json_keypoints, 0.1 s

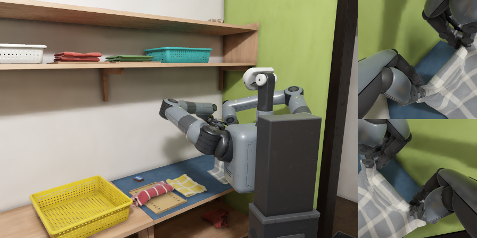R 506 -70 216, 4 -6 -100, 70 -71 7, 0, tips 16 36 124, 24 50 125, 6 50 124, -13 47 121. L 614 -12 213, 3 -6 -100, -24 97 -7, 0, tips 17 -36 124, 24 -51 125, 6 -50 125, -13 -48 121. Base. Camera -868 504 663, 96 -17 -20, -18 -98 -2
{"right": {"points": [501.1, -62.9, 335.4, 499.0, -63.3, 215.0, 512.9, -77.6, 216.5], "thumb": [15.6, 35.9, 124.2], "index": [23.8, 50.4, 124.9], "middle": [5.6, 50.3, 124.3], "ring": [-12.6, 47.3, 121.0]}, "left": {"points": [610.7, -4.8, 332.3, 611.5, -2.5, 211.9, 616.4, -21.8, 213.3], "thumb": [16.8, -36.1, 123.6], "index": [23.8, -50.7, 125.0], "middle": [5.6, -50.2, 125.1], "ring": [-12.6, -47.9, 121.4]}, "base": [0.0, 0.0, 0.000]}

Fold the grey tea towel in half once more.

{"right": {"points": [506.4, -75.3, 319.9, 506.5, -79.4, 199.6, 520.4, -93.6, 201.7], "thumb": [19.3, 58.7, 115.8], "index": [22.7, 37.1, 119.7], "middle": [5.6, 45.5, 121.6], "ring": [-13.0, 47.2, 121.0]}, "left": {"points": [615.7, -16.3, 316.7, 619.1, -18.6, 196.4, 624.0, -38.1, 198.6], "thumb": [18.8, -55.6, 116.5], "index": [22.6, -37.5, 119.2], "middle": [5.6, -43.2, 121.1], "ring": [-12.2, -47.8, 121.3]}, "base": [0.1, 0.0, 0.000]}
